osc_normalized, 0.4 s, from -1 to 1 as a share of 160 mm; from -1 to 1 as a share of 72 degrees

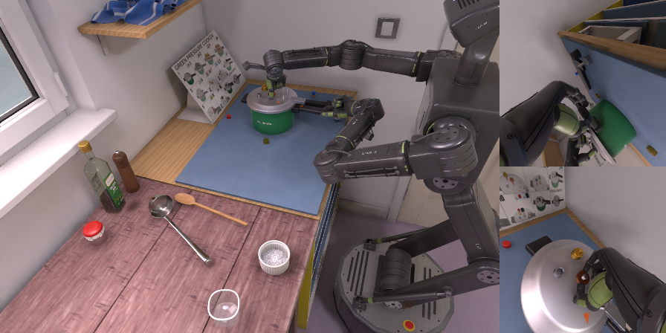R 649 -196 149, 2 2 -100, 23 -97 -2, 14, tips 17 27 106, 18 67 107, 6 45 64, -10 42 58, -21 41 52. L 421 -185 115, 96 3 -30, 5 96 26, 24, tips 15 -27 124, 24 -65 125, 6 -67 126, -10 -41 57, -22 -42 52. Base. Camera 217 965 877, 33 -67 -67, -92 -38 -7

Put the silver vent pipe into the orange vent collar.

[0.007, -0.002, 0.099, 0.000, 0.000, 0.000, 0.50, -0.006, -0.036, 0.005, -0.007, 0.035, 0.000, 0.000, -0.008, 0.046, 0.003, -0.003, 0.022, -0.005, -0.001, 0.029, 0.000, 0.000, 0.000, 0.000, 0.000, 0.000, 0.81, 0.000, 0.000, 0.000, 0.000, 0.000, 0.000, 0.000, 0.000, 0.000, 0.000, 0.000, 0.000, 0.000, 0.000, 0.000, 0.000, 0.000, 0.000]
